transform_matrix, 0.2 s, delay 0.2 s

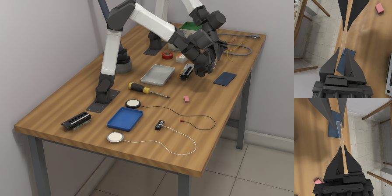R 458 -40 119, 47 51 -72, 81 6 58, 9. L 454 29 114, 51 -59 -63, -80 -5 -60, 21. Camera 860 -1698 929, -34 80 -50, 92 39 -2
right matrix: -0.340 0.814 0.472 0.458 0.858 0.063 0.510 -0.040 0.385 0.578 -0.719 0.119; gripper: 0.009
left matrix: -0.324 -0.798 0.509 0.454 -0.806 -0.050 -0.590 0.029 0.496 -0.601 -0.627 0.114; gripper: 0.021

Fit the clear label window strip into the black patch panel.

right matrix: -0.340 0.814 0.471 0.458 0.858 0.063 0.510 -0.040 0.385 0.577 -0.720 0.118; gripper: 0.026
left matrix: -0.321 -0.795 0.514 0.455 -0.807 -0.054 -0.588 0.029 0.495 -0.604 -0.625 0.115; gripper: 0.000
